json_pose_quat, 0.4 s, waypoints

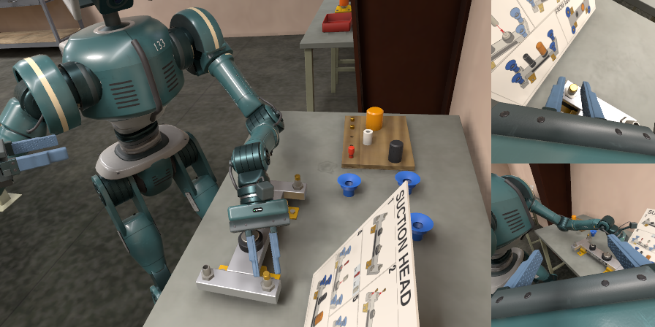R 304 -274 1187, 11 98 -18, 98 -7 20, 110. L 615 -79 946, 59 -44 -68, -61 -79 -2, 27. Base. Camera 984 -350 1500, -67 48 -57, 64 75 -13
{"right": {"position": [0.304, -0.274, 1.187], "rotation": [0.377, -0.518, -0.566, -0.518], "gripper": 0.110}, "left": {"position": [0.615, -0.079, 0.946], "rotation": [0.122, 0.865, -0.299, 0.383], "gripper": 0.027}, "base": [0.000, 0.000, 0.000]}

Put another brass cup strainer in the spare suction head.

{"right": {"position": [0.303, -0.274, 1.187]}, "left": {"position": [0.615, -0.080, 0.949], "rotation": [0.125, 0.865, -0.297, 0.384]}}
